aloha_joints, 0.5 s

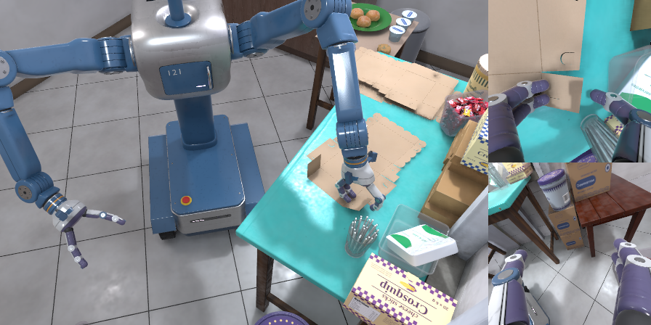R joints 134 52 102 60 -34 -41, 590 -300 678, 59 65 -48, 63 -74 -24, 126, tips 0 -75 146, 12 74 147, -12 74 147. L joints 141 27 90 -49 -33 -132, 630 433 726, 32 21 -93, 79 48 38, 57, tips 0 38 135, 12 -36 137, -12 -36 137. Torso joints 467. Camera 1124 27 1618, -61 9 -78, 17 98 -2
[2.460, 0.470, 1.573, -0.862, -0.571, -2.296, 0.45, 0.000, 0.038, 0.135, 0.012, -0.036, 0.137, -0.012, -0.036, 0.137, 2.331, 0.913, 1.777, 1.044, -0.597, -0.710, 1.00, 0.000, -0.075, 0.146, 0.012, 0.074, 0.147, -0.012, 0.074, 0.147, 0.467]

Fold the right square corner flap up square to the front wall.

[2.277, 0.437, 1.219, -0.336, -0.978, -2.763, 0.45, 0.000, 0.037, 0.136, 0.012, -0.036, 0.136, -0.012, -0.036, 0.137, 2.332, 0.914, 1.778, 1.044, -0.597, -0.711, 1.00, 0.000, -0.075, 0.146, 0.012, 0.074, 0.147, -0.012, 0.074, 0.147, 0.467]
